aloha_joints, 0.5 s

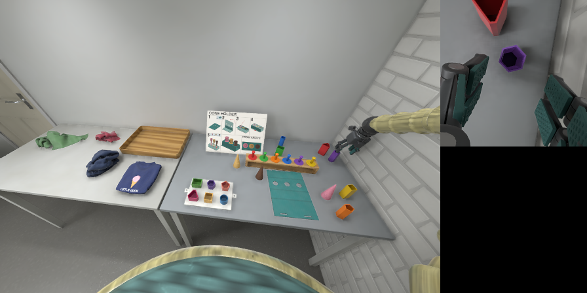R joints 115 39 9 59 -26 -41 -11, 914 -679 942, 27 -4 -96, -11 -99 0, 64. Torso joints 713. Base. Camera 133 10 1570, 74 10 -66, 13 -99 0
[2.015, 0.676, 0.156, 1.029, -0.454, -0.708, -0.191, 0.58, 0.713, 0.000, 0.000, 0.000]

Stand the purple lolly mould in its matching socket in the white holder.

[1.804, 0.616, 0.236, 0.776, -0.384, -0.860, -0.237, 0.57, 0.713, 0.000, 0.000, 0.000]
